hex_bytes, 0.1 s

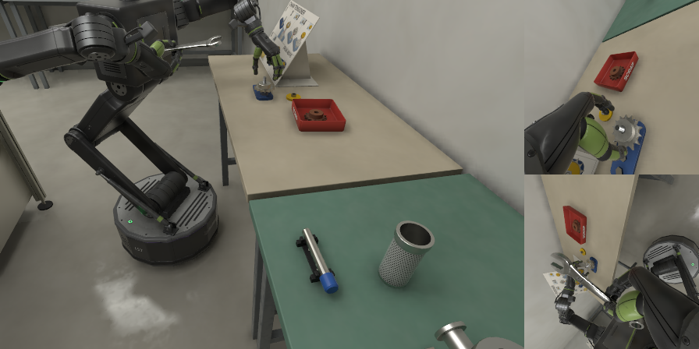R -213 221 789, 24 -15 96, 34 94 6, 1, tips 15 38 124, 24 54 126, 6 54 125, -10 43 55, -22 42 50. L 31 384 1105, 0 100 0, -86 0 52, 70, tips 15 -4 125, 23 -89 126, 7 -89 126, -10 -40 65, -22 -40 58. Base. Camera 1325, 3 61 79, 100 -4 0

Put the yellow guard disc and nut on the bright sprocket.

8218298B081C7C680CFFF8008008008008008008008008008008008008008008007B076D7BF7F98247E344C800800800800800800800800800800800800800800800800800800
